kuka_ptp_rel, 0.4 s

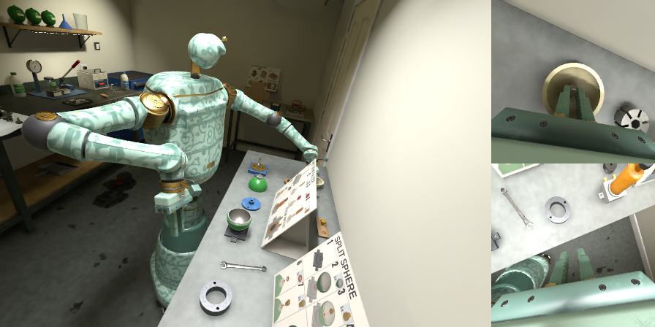R joints 59 94 -69 135 -144 89 11, 335 -423 222, 29 -18 -94, 12 -97 22, 19. L joints 67 44 -97 42 -109 46 21, 573 519 24, 34 17 -92, 46 -89 0, 13. Torso joints 465. Base. Camera 688 -801 733, -37 80 -47, 87 48 14

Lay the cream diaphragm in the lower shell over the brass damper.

R: PTP_REL {A1 0.02, A2 0.07, A3 0.00, A4 0.03, A5 0.05, A6 -0.04, A7 -0.01}
L: PTP_REL {A1 7.52, A2 7.42, A3 -3.19, A4 13.18, A5 -2.98, A6 4.99, A7 -0.11}
L: GRIP(0.0)
